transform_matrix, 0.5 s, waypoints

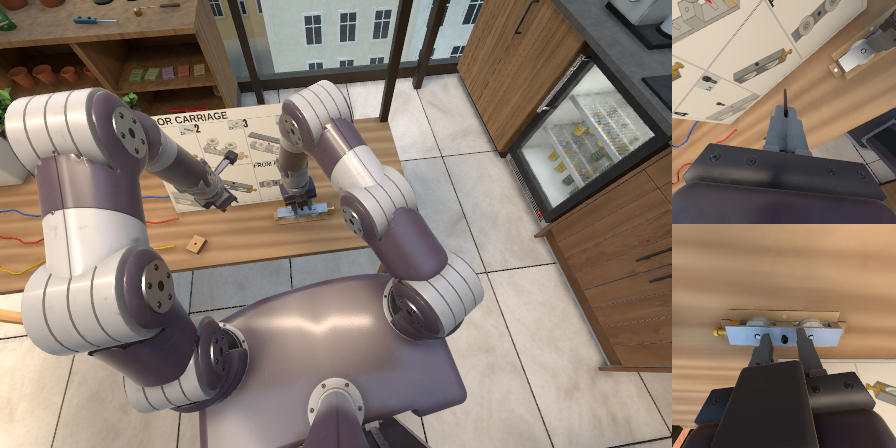R 464 -26 41, 0 0 -100, -9 100 0, 36. L 478 172 152, 34 -1 -94, -79 -55 -28, 4. Camera 4 -15 825, 43 -11 -90, -26 -97 0
right matrix: -0.996 -0.085 0.004 0.464 -0.085 0.996 -0.003 -0.026 -0.004 -0.003 -1.000 0.041; gripper: 0.036
left matrix: 0.511 -0.788 0.342 0.478 -0.836 -0.548 -0.014 0.172 0.198 -0.279 -0.939 0.152; gripper: 0.004

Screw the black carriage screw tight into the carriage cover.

right matrix: -0.999 0.031 0.005 0.463 0.031 0.999 -0.005 -0.025 -0.005 -0.005 -1.000 0.041; gripper: 0.006
left matrix: 0.511 -0.788 0.342 0.479 -0.836 -0.548 -0.014 0.172 0.198 -0.279 -0.939 0.152; gripper: 0.000
